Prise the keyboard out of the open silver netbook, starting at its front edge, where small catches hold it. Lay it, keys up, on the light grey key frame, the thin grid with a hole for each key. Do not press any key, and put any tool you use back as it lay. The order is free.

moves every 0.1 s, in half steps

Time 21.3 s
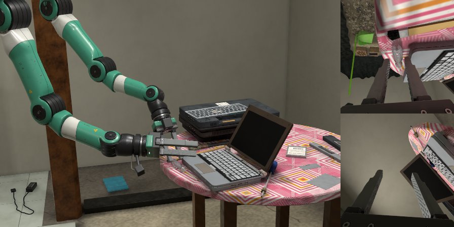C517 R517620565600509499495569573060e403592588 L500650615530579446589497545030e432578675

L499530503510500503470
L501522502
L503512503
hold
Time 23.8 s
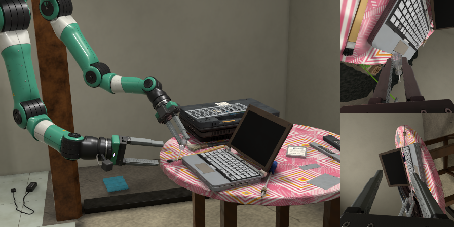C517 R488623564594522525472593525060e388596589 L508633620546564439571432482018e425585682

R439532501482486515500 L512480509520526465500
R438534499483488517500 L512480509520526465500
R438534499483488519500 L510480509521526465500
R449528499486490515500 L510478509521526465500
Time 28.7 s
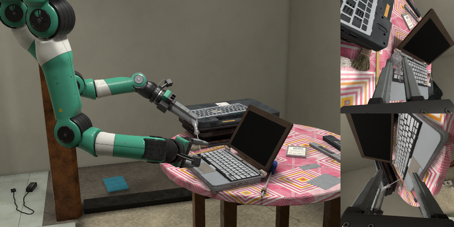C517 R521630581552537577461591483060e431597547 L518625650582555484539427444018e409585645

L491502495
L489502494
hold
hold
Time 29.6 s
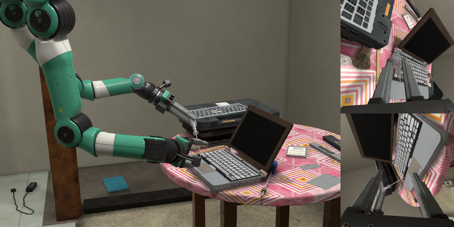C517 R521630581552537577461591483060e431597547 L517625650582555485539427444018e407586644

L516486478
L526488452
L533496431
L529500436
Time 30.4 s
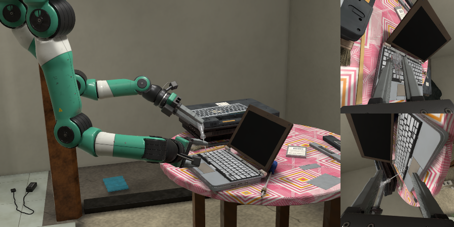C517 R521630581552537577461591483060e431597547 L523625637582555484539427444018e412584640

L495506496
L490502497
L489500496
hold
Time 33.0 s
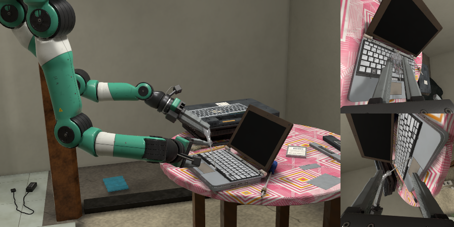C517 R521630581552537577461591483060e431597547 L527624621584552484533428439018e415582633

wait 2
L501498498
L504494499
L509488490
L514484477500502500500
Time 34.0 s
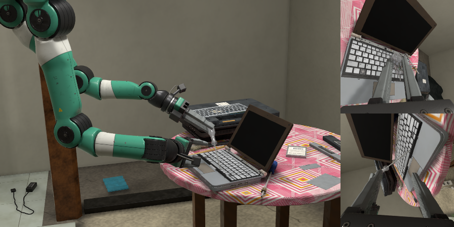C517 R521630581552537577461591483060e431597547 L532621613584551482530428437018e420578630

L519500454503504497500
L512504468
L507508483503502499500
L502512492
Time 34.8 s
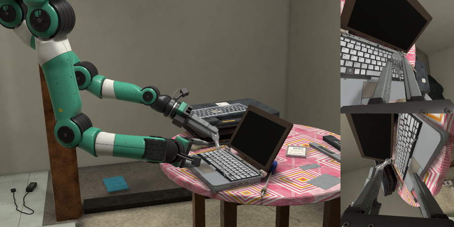C517 R521630581552537577461591483060e431597547 L534623606585549482528429435018e423575626

L491502495
hold
hold
hold
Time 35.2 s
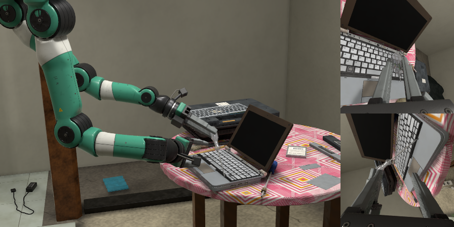C517 R521630582552537577461591483060e431597547 L533623606585549483528429435018e422576626

hold
L501498498
L499494502499500502500
L482492517497490497500
L458492533494478492500
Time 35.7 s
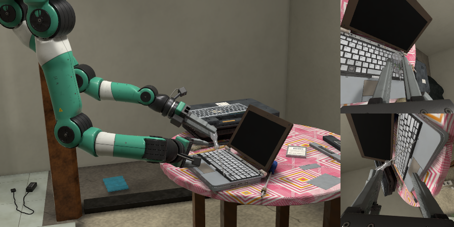C517 R521630581552537577461591483060e431597547 L532622608586549484529428437018e421577626

L437498545494468486500
L430504547493464483500
L430508547493464481500
L433510546493464481500
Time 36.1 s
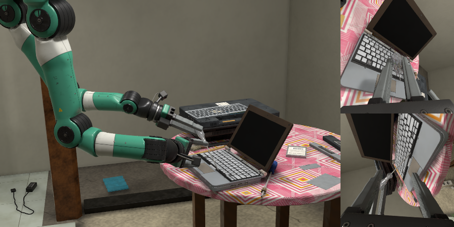C517 R521630581552537577461591483060e431597547 L520623615591541500535423446018e406587627

L432514541493464481500
L433516537493464481500
L437518534493464481500
L437520532493464481500
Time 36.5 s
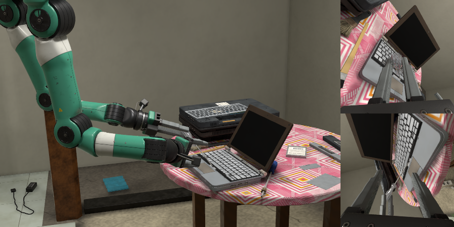C517 R521630581552537577461591483060e431597547 L509626622593532518537418456018e395592627

L440522531493464481500
L443522528493466483500
L460514519496476486500
hold
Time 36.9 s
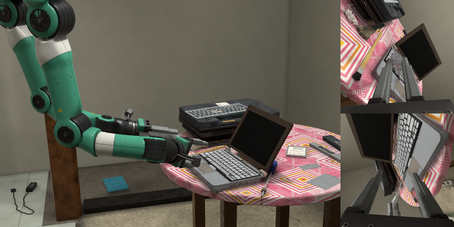C517 R521630581552537577461591483060e431597547 L500630626591524533536413465018e390594626

hold
hold
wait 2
L503506499
L503512497498498499500
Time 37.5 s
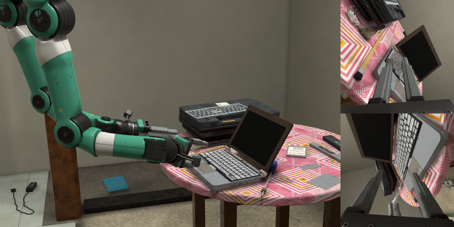C517 R521630581552537577461591483060e431597547 L500630626591524534536413466018e391594625

L504514495496498499500
L504514493494496498500
L502516494490496497500
L499520496485496495500
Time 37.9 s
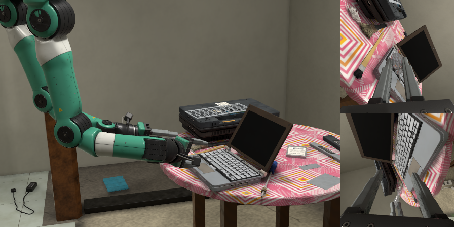C517 R521630581552537577461591483060e431597547 L500632626590523536535412469018e393593624

L496522499478496495500
L496524499477496495500
L496524499477496495500
L497522497478498495500
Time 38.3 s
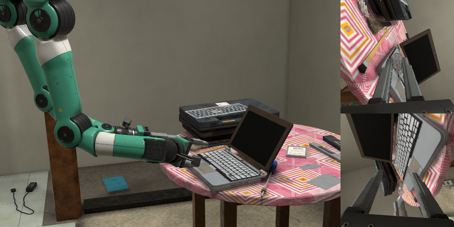C517 R521630582552537577461591483060e431597547 L499636626590524536532407481018e394592623

L501502498494500500500
L504482495507504504500
L506478494511504506500
L504484495508504502500
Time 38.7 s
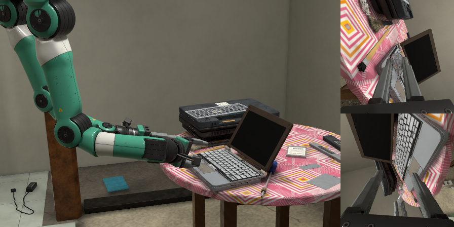C517 R521630581552537577461591483060e431597547 L500635626590525536534408481018e394593624

hold
hold
hold
hold
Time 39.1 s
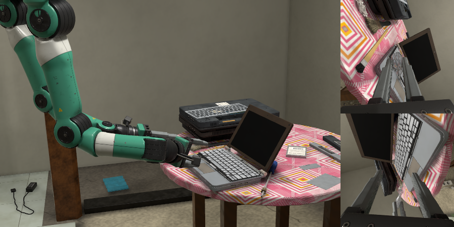C517 R521630581552537577461591483060e431597547 L500634626590525536534408480018e393593624

R506510514501500496460 L505488497506504500500
R512522527503502490460 L508478496514506502500
R519532540506502487460 L510468495519508506500
R519532540506502487472 L510468495519508506500
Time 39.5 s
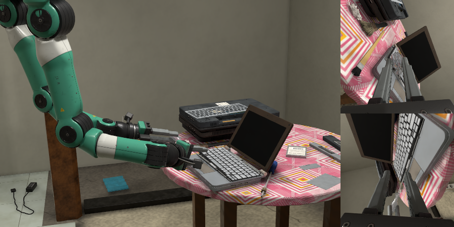C517 R523634586554532578466593486023e432597548 L501631625590525536536411471018e393593624

R512524527 L508476494514506502500
L505486497
L501494498503502499500
hold
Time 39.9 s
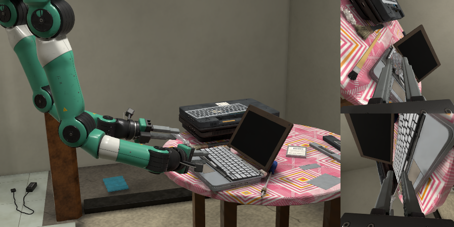C517 R524636589555530578468594487016e434596548 L502628625590524535536413466018e393593624

hold
hold
R506510514502502494500 L503496499502502501500
R514522530503502490500 L504490499504502501500
R518532542506502487500 L507482498508504502500
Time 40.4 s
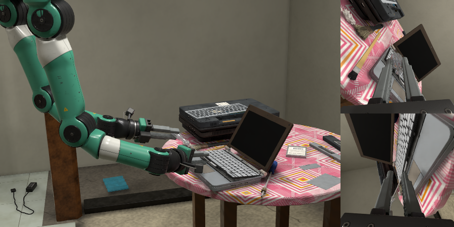C517 R525638591557528578470595488016e435596548 L502628625591524535537414465018e392593624

R519532540504502487500 L509476499510504501500
R512524527 L509472497510504501500
L507472498508504501500
L505478497
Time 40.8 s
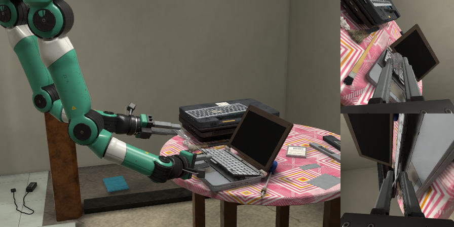C517 R527642596559523578476597490016e440595549 L503624624591524534537417459018e392593624

hold
hold
hold
hold
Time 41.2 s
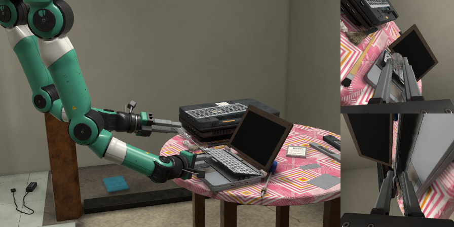C517 R527642596559523578476597490016e440595549 L503622624591523534537417458018e392593625

R510502514499498502500
R519506525501496503500
R524508531
R521508526499498502500
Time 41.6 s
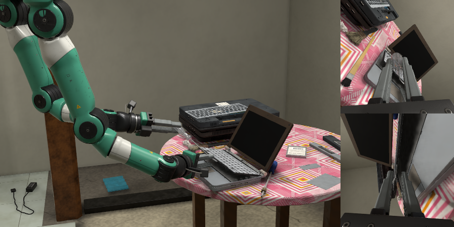C517 R530643599557523579475596490016e444594549 L503622624591523534537417458018e392593625

R513506517
hold
hold
R500500500500500500484
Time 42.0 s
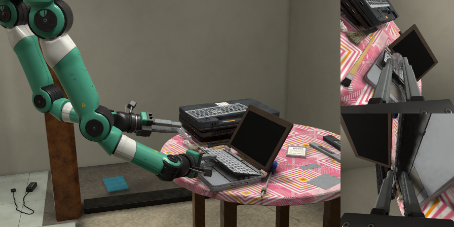C517 R531643601557524579475596489016e447593550 L503622624591523534537417458018e392593625

hold
hold
hold
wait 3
L497496503
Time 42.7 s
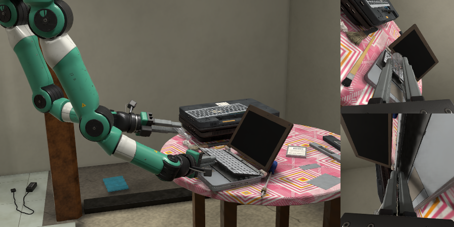C517 R531643601557524579475596489002e447593550 L503623624591524534537417458018e392593625

L492492506
L486488510
L483484513498498499500
R500498500 L480488523491498501500
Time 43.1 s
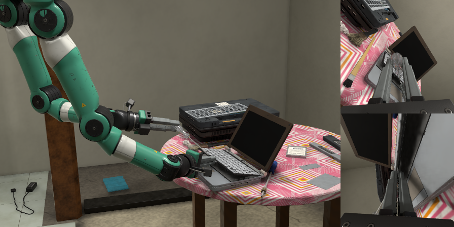C517 R531643601557524579475596489002e447593550 L501621625591523534537417459018e389594626

R498492499 L480490531482498505500
R494482498 L480494538472500508500
R490470497 L483498539468500509500
R483456493 L487504536463500509500
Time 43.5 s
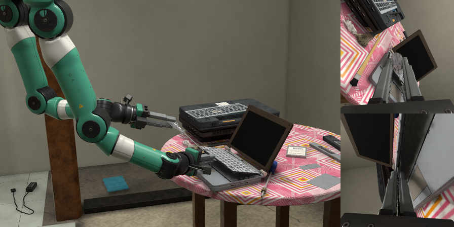C517 R530641601557524579474596489002e444594550 L498620631590531530540413470018e384596629

R476444490 L492510533463500509500
R471436486 L497512528463500509500
R468436488 L499514523465500510500
R478454491 L501512515475500507500
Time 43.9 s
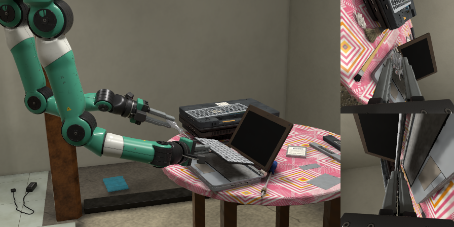C517 R526632599557525578474596489002e433596550 L497622636588542523545412489018e383596632

R489474496
R496490499
hold
hold
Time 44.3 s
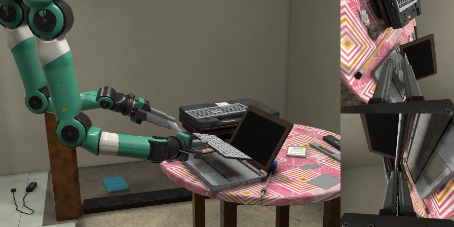C517 R524628599557524579475596489002e431597549 L497623637587545520547412495018e383596632

hold
B500502497
B500507488
B500514476
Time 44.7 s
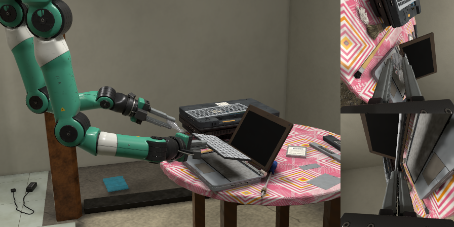C517 R524628597559524577474596490002e430597550 L498623636587545518547412493018e383596633

B501522463
B501529451
R500500502500500498500 B502535441
R500500502 B502539434
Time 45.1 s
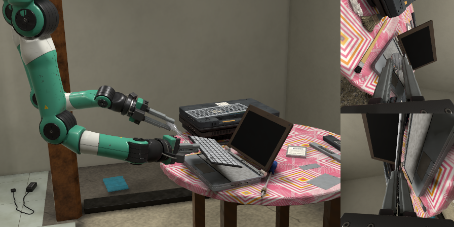C517 R517628589570524568473596494002e418597556 L497623632589545505545412486018e383596645

B503542428
B503544424
B503545422
B503545423
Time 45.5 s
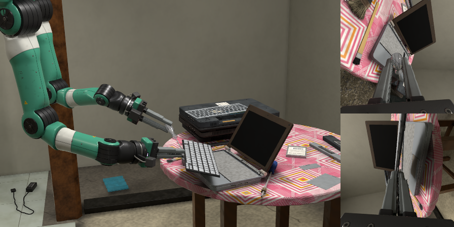C517 R505628579583524550473596500002e402597568 L495623625588545485541412477018e387596663

B503543426
B502540431
B502535439
B502530448
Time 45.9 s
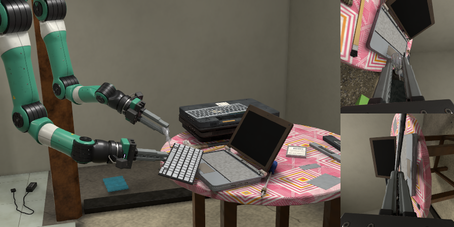C517 R493628573591524533473596505002e389597583 L492623620583545468536412469018e394596679

B501524459
B500517471
B500509483
hold
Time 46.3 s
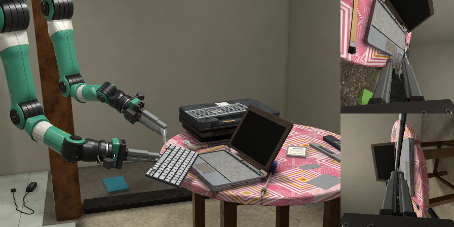C517 R488628571594524526474596507002e384597591 L491623618580545461533412466018e399596685

hold
hold
hold
hold
